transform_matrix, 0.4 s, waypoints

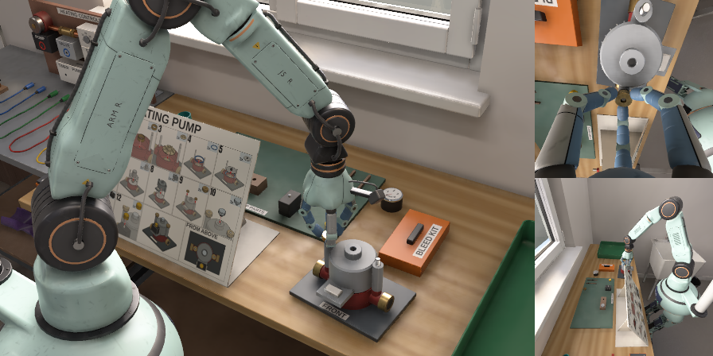R 329 -234 136, 0 0 -100, -92 39 0, 22, tips 0 -19 146, 15 10 146, -18 8 147. Base. Camera -443 -704 936, 63 50 -59, 57 -82 -7
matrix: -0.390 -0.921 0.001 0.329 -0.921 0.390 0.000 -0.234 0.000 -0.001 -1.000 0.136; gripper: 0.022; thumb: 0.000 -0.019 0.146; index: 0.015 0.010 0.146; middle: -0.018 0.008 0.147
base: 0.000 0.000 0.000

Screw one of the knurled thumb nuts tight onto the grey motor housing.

matrix: 0.284 -0.959 0.000 0.330 -0.959 -0.284 0.001 -0.235 -0.001 -0.001 -1.000 0.135; gripper: 0.029; thumb: 0.000 -0.023 0.146; index: 0.019 0.011 0.146; middle: -0.020 0.010 0.147
